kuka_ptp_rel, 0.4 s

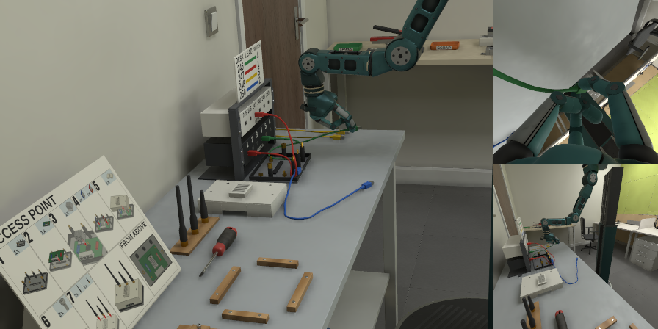R joints -22 21 71 -1 -94 152, 405 82 879, -42 -51 -75, -48 -58 66, 23, tips 0 30 106, 12 7 150, -13 8 151. Torso joints 792. Base. Camera -857 1804 1556, 66 -67 -34, -73 -68 -8

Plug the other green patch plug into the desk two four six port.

PTP_REL {A1 -5.97, A2 -6.48, A3 23.33, A4 -0.70, A5 -15.13, A6 -23.70}
GRIP(8.0)
